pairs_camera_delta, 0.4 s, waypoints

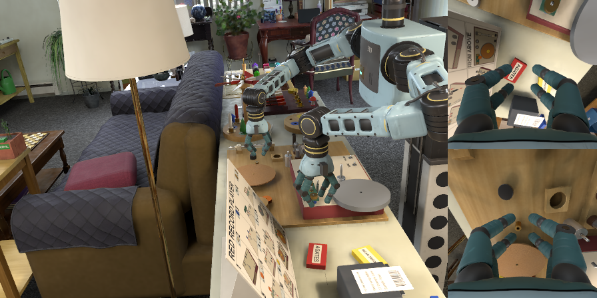R 137 7 1638, 11 90 42, 99 -5 -15, 19, tips 18 -18 131, 19 17 131, -19 18 131, -19 -18 131. L 251 132 1136, 9 90 43, 96 -20 21, 31, tips 18 23 131, 19 -24 131, -19 -23 131, -19 23 131. Base. Camera 772, -10 -90 -42

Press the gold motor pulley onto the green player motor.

R: position x=-11 y=+8 z=+3 rotation rx=-0.7 ry=-5.6 rz=-1.6 grip=+2 thumb thumb_x=+0 thumb_y=-1 thumb_z=+1 index index_x=+0 index_y=+1 index_z=+1 middle middle_x=+0 middle_y=+1 middle_z=+1 ring ring_x=+0 ring_y=-1 ring_z=+1 | L: position x=-8 y=-3 z=-53 rotation rx=-1.4 ry=-11.2 rz=-5.3 grip=+1 thumb thumb_x=+0 thumb_y=+0 thumb_z=+0 index index_x=+0 index_y=-1 index_z=-1 middle middle_x=+0 middle_y=+0 middle_z=+0 ring ring_x=+0 ring_y=+1 ring_z=+0 | base forward=+0 left=+0 turn_left=+0.0
